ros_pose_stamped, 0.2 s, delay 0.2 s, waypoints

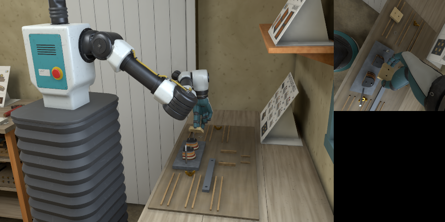R 293 -433 933, -60 -5 -80, 80 -1 -60, 51, tips 16 14 124, 24 80 125, 6 80 125, -10 42 56, -22 42 51. Base. Camera -1020 -837 1486, 87 37 -32, 37 -93 -4
pose: {position: {x: 0.2933, y: -0.4328, z: 0.9329}, orientation: {x: -0.669, y: -0.673, z: 0.240, w: 0.206}}
gripper: {position: 0.0511}
thumb: {thumb_x: 0.0159, thumb_y: 0.0138, thumb_z: 0.1244}
index: {index_x: 0.0242, index_y: 0.0799, index_z: 0.1253}
middle: {middle_x: 0.0060, middle_y: 0.0799, middle_z: 0.1251}
ring: {ring_x: -0.0102, ring_y: 0.0424, ring_z: 0.0561}
little: {little_x: -0.0218, little_y: 0.0417, little_z: 0.0509}
base: {forward: 0.0000, left: 0.0000, turn_left: 0.000}

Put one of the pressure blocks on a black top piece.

pose: {position: {x: 0.2927, y: -0.4120, z: 0.9302}, orientation: {x: -0.868, y: -0.434, z: 0.200, w: 0.136}}
gripper: {position: 0.0362}
thumb: {thumb_x: 0.0171, thumb_y: 0.0289, thumb_z: 0.1223}
index: {index_x: 0.0232, index_y: 0.0719, index_z: 0.1245}
middle: {middle_x: 0.0056, middle_y: 0.0722, middle_z: 0.1234}
ring: {ring_x: -0.0106, ring_y: 0.0421, ring_z: 0.0560}
little: {little_x: -0.0213, little_y: 0.0417, little_z: 0.0508}
base: {forward: -0.0003, left: -0.0004, turn_left: 0.001}
